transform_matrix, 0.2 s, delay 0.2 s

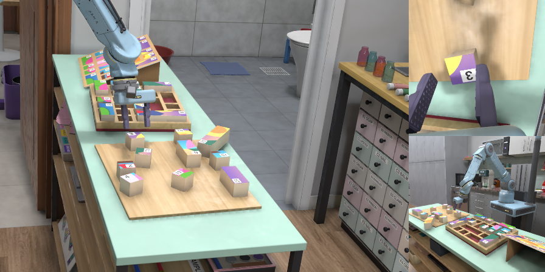R 588 12 80, 16 -32 -94, -90 -44 0, 48. Base. Camera 678 -1659 763, 6 92 -39, 99 -3 10
matrix: 0.416 -0.896 0.157 0.588 -0.838 -0.444 -0.316 0.012 0.353 0.000 -0.936 0.080; gripper: 0.048
base: 0.000 0.000 0.000

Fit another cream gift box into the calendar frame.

matrix: 0.436 -0.900 0.021 0.587 -0.899 -0.436 -0.035 0.012 0.041 -0.004 -0.999 0.079
